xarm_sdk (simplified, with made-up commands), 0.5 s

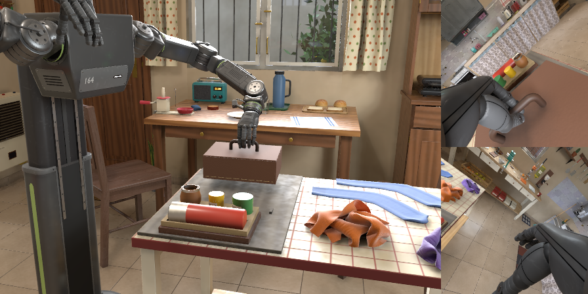R 398 -349 1284, 0 0 -100, 100 0 0, 81, tips 13 -10 103, 18 89 104, 3 90 105, -11 90 102, -24 88 86. L 421 314 927, -1 -14 -99, -19 97 -14, 0, tips 13 -33 104, 18 -43 106, 3 -41 104, -11 -38 102, -23 -44 91. Base. Camera 1036 -952 1305, -47 84 -26, 88 48 0
right.set_servo_cartesian([398.0, -349.1, 1284.0, -179.9, 0.0, 90.0])
right.set_gripper_position(850)
right.move_thumb(12.6, -10.4, 103.3)
right.move_index(17.7, 89.0, 104.3)
right.move_middle(3.3, 89.6, 105.3)
right.move_ring(-10.5, 89.9, 102.2)
right.move_little(-23.7, 87.8, 85.8)
left.set_servo_cartesian([421.3, 314.2, 927.2, -172.1, -2.1, -169.3])
left.set_gripper_position(0)
left.move_thumb(13.0, -32.9, 103.8)
left.move_index(18.0, -42.7, 105.6)
left.move_middle(3.5, -40.5, 103.8)
left.move_ring(-10.7, -38.4, 102.0)
left.move_little(-23.4, -44.4, 91.5)
base.move(0.0, 0.0, 0.0)

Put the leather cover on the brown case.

right.set_servo_cartesian([398.2, -349.5, 1283.8, -179.9, -0.1, 90.0])
left.set_servo_cartesian([444.5, 202.9, 984.5, -172.0, -2.1, -169.3])
left.move_thumb(13.7, -43.8, 100.0)
left.move_index(17.2, -36.3, 103.2)
left.move_middle(3.5, -40.2, 103.7)
left.move_ring(-10.7, -38.2, 101.9)
left.move_little(-23.0, -43.4, 91.1)
